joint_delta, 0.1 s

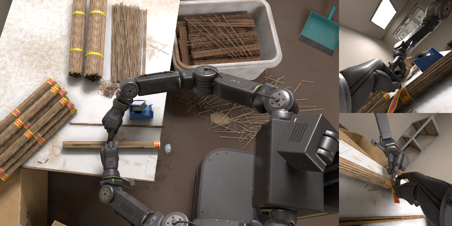R joints 55 27 -50 58 100 -58 -64, 641 -118 588, 11 29 -95, 35 88 31, 0, tips 27 66 79, 24 92 102, 5 34 54, -8 31 50, -19 31 46. L joints 73 8 -117 37 -143 -54 -128, 628 -66 609, 17 -77 -62, -13 60 -79, 0, tips 11 -34 105, 14 -44 106, 5 -38 53, -9 -36 47, -18 -35 43. Torso joints 430. Camera 500 293 2024, -5 -34 -94, -99 -13 10

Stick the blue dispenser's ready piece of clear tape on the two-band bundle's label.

R495495502491500503490500t500500500i501501500m500499500r500500500l500500500 L500500500500500500500500t503479491i504520491m500500500r500500500l501501501
